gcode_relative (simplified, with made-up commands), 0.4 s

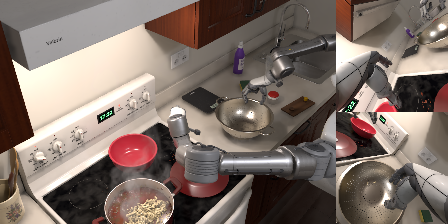R 562 -181 179, 0 1 -100, 91 42 0, 55, tips 13 15 134, 25 86 136, 7 87 135, -11 43 72. L 694 235 198, 38 -20 -91, -55 74 -39, 104, tips 9 10 133, 26 -112 135, 7 -113 135, -11 -43 72. Base. Camera -188 1194 1248, 56 -57 -60, -72 -69 -1

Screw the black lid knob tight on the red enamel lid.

T1 G91 G1 X-0.1 Y-0.3 Z0.0
T2 G91 G1 X-78.5 Y-13.5 Z-33.0 A5.6 B9.0 C-11.7 S103.2
